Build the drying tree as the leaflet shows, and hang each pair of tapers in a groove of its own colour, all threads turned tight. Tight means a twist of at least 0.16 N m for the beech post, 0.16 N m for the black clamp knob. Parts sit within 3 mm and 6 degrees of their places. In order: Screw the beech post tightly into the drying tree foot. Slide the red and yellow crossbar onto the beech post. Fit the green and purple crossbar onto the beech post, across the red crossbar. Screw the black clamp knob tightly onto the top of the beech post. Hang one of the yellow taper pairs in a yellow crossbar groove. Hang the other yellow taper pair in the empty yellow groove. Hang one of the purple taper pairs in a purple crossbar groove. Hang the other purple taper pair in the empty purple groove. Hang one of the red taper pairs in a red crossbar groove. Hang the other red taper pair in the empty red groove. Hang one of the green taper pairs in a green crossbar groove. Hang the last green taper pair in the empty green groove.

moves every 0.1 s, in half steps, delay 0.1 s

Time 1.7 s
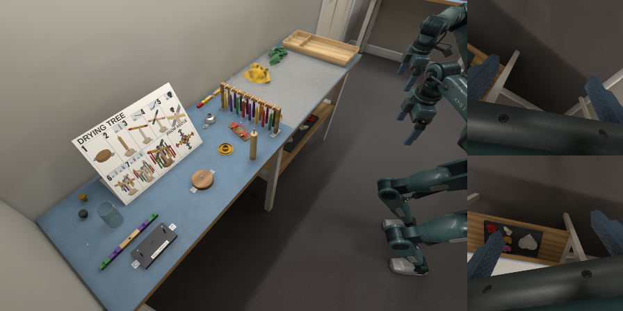C550 R668652472501600501480501402110e723611521 L639655403500600500480500402110e657612331

hold
R500496500 L500496500
R500486500e500486500 L500486500e500486500
R500474500e500472500 L500474500e500472500
R500462500e500462500 L500462500e500462500
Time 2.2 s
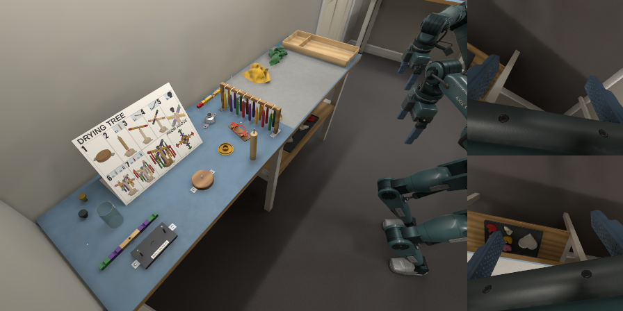C550 R667650472501600501480501402110e723610521 L639653403500600500480500402110e657611331

R500454500e500458498 L500454500e502458500
R500448500e500456498 L500448500e502456502
R500454500e500458500 L500454500e500458500
R500460500e500460500 L500460500e500460500
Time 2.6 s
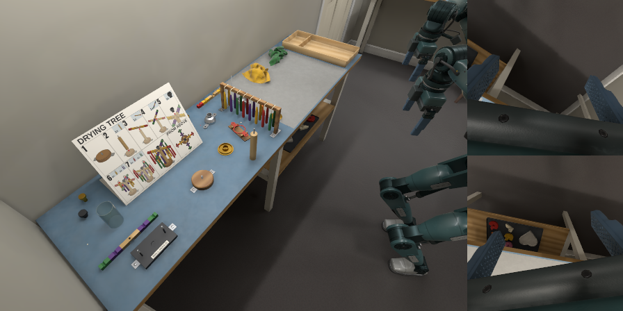C550 R668640472500600500480501402110e723601521 L639642403500600500481500402110e657602331

R500462500e500462500 L500462500e500462500
R500462500e500462500 L500462500e500462500
R500462500e500462500 L500462500e500460500
R500462500e500460500 L500462500e500460500
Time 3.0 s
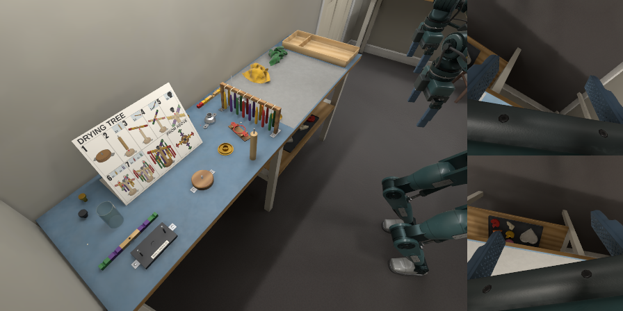C550 R668631472501600501480501402110e723592521 L639634403500600500481500402110e657594331

R500460500e500460500 L500460500e500460500
R500462500e500462500 L500462500e498462500
R500464500e500462502 L500464500e498462500
R500460500e500460500 L500460500e500458500
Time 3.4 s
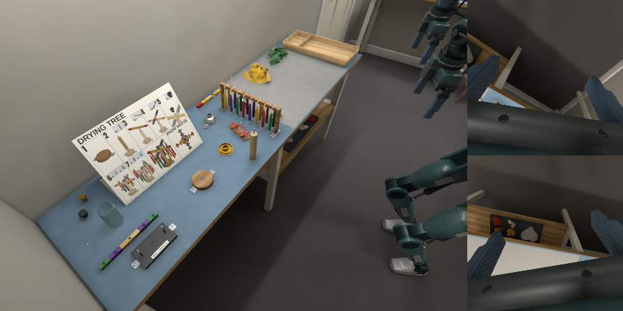C550 R668623472501600501480501402110e723584521 L639625403500600500480500402110e657585331

R500460500e500458500 L500460500e500458500
R500466500e500460502 L500466500e498460500
R500478500e500470502 L500480500e498470498
hold
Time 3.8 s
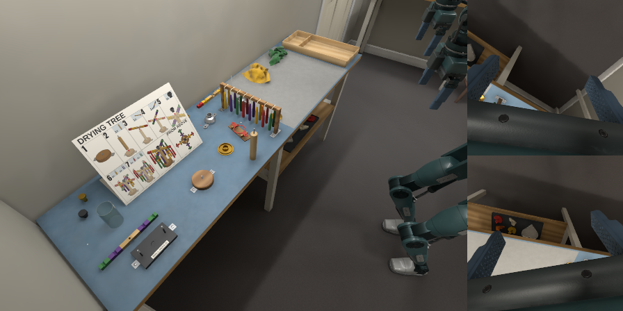C550 R667615472501600501480501402110e723575521 L639617403500600500480500402110e657576331

L500498500
hold
hold
hold
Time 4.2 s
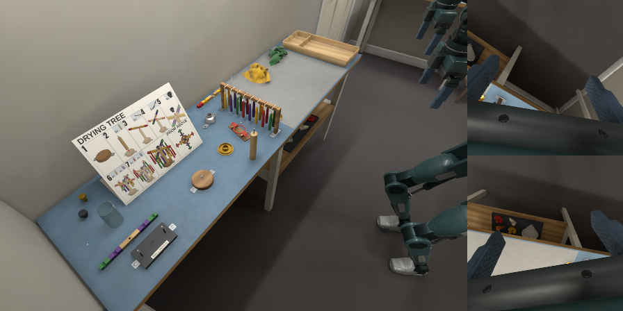C550 R668615472501600501480501402110e723574521 L639617403500600500480500402110e657575331

hold
B505500503
B513499507
B521499511
B529498515
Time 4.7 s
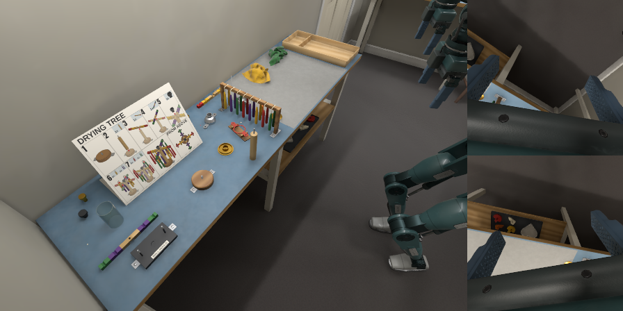C550 R665614472500600501481501402110e720573522 L637617402500600500481500402110e655575331

B537498520
B544498524
B551498527
B556498530
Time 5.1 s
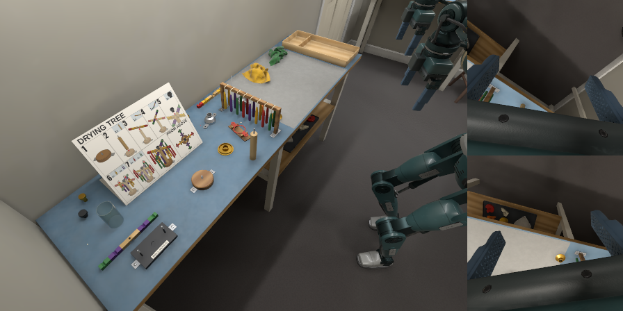C550 R650614472500600501485501401110e698573524 L625617401500600500486500401110e645575330

B560498533
B564498535
B568498537
B570498538
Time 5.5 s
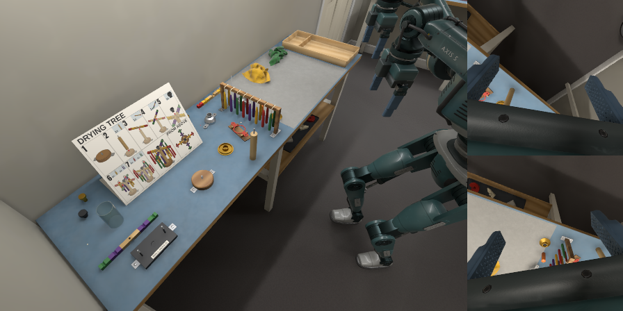C550 R614614467500600501496501400110e661573525 L598617394500600500497500400110e627575326

B571498538
B570498538
B569498538
B567498537
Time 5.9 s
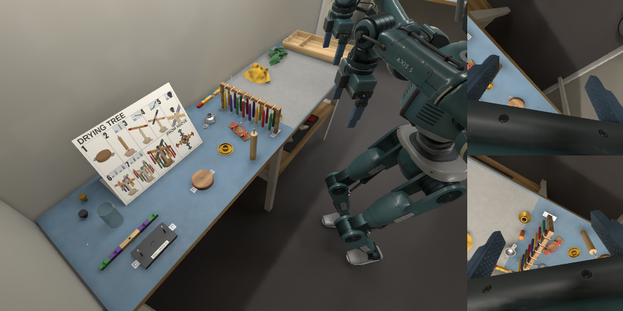C550 R577615458500600501508501400110e617573521 L569617383500600500508500400110e606575319

B565498535
B561498532
B556498530
B550498527
